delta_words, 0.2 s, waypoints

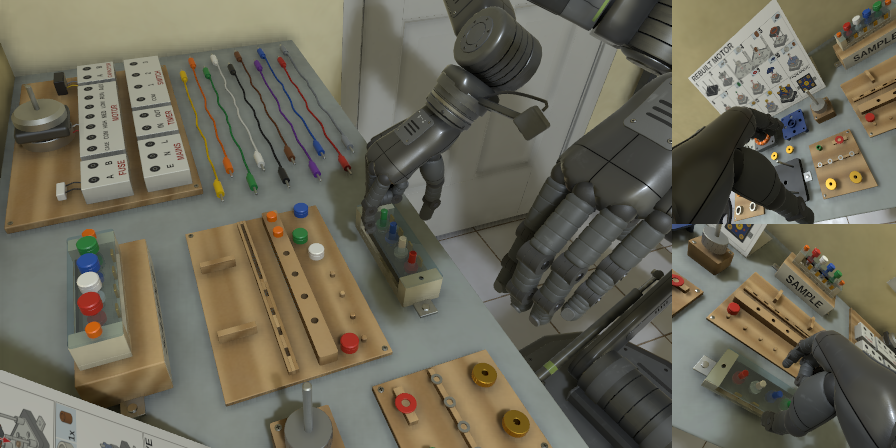R 87 442 499, 1 100 0, -94 1 -35, 40, tips 15 9 125, 15 84 126, 6 44 74, -10 41 65, -22 39 60. L 178 277 275, 0 100 0, 86 0 51, 96, tips 15 12 123, 21 -106 124, 4 -106 125, -13 -107 122, -28 -104 102. Camera 517, 1 67 74, 100 -2 0

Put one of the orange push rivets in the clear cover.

R left 3 up 1 close 4t500505500i500495500m500500500r500499500l501500500 L right 0 tipaway 0
